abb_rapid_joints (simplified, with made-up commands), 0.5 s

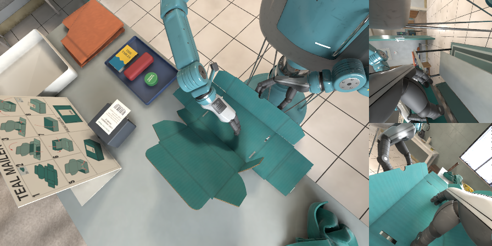R joints 69 29 -89 87 95 -45 -42, 438 -30 815, -6 5 -100, 2 100 5, 96, tips 16 -13 123, 21 106 124, 3 109 126. L joints -1 36 -56 133 -6 -43 -40, 297 35 822, 74 -6 -67, 8 100 0, 61, tips 15 -9 124, 21 -85 125, 4 -84 125. Torso joints 311. Base. Camera 621 91 1463, -10 -32 -94, -71 69 -15
T_ROB_R: MoveAbsJ [69.1,29.3,-89.0,87.0,94.9,-45.3,-42.4], v10, fine, tool0;
T_ROB_R: g_MoveTo 96.0;
T_ROB_R: Set_thumb [16.0,-12.9,122.8];
T_ROB_R: Set_index [21.0,105.8,124.2];
T_ROB_R: Set_middle [2.7,108.9,125.8];
T_ROB_L: MoveAbsJ [-0.5,36.3,-56.2,133.3,-5.7,-42.7,-39.9], v10, fine, tool0;
T_ROB_L: g_MoveTo 60.5;
T_ROB_L: Set_thumb [14.9,-8.9,124.4];
T_ROB_L: Set_index [21.3,-84.8,125.4];
T_ROB_L: Set_middle [4.2,-84.2,125.0];
Set_torso [310.5];
Set_base [0.0,0.0,0.0];

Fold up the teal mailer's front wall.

T_ROB_R: MoveAbsJ [68.7,27.9,-90.3,84.7,93.8,-45.8,-41.4], v20, fine, tool0;
T_ROB_R: g_MoveTo 92.2;
T_ROB_R: Set_thumb [13.1,-9.3,123.7];
T_ROB_R: Set_index [21.6,105.1,124.9];
T_ROB_R: Set_middle [-1.2,106.3,126.5];
T_ROB_L: MoveAbsJ [18.6,30.3,-55.0,133.6,21.2,-63.8,-39.0], v200, fine, tool0;
T_ROB_L: g_MoveTo 60.4;
T_ROB_L: Set_thumb [15.5,-9.6,124.3];
T_ROB_L: Set_middle [4.4,-84.7,125.1];
Set_base [0.0,0.1,0.0];
